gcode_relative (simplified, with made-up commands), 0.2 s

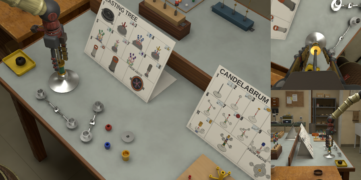R 614 -81 136, 0 0 -100, -75 -66 0, 54. Camera 201 -1184 1382, 37 50 -78, 81 -58 1

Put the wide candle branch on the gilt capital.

G91 G1 X0.0 Y-0.1 Z14.1
